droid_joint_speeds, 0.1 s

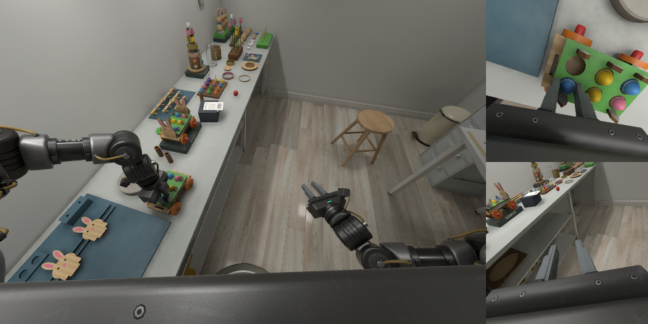R joints 24 55 -97 123 62 -29 -149, 442 -261 149, 91 25 -34, 27 -96 0, 30. L joints 77 43 -110 106 -65 -16 49, 442 301 85, 0 0 -100, 98 -20 0, 25. Torso joints 814. Base. Camera 123 -2 750, 59 -2 -81, -3 -100 0

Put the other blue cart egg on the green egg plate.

[0.00, 0.00, 0.00, 0.01, 0.01, 0.00, -0.01, 0.73, -0.01, 0.00, 0.00, -0.01, 0.01, 0.00, -0.01, 0.63, 0.000, 0.000, 0.000, 0.00]
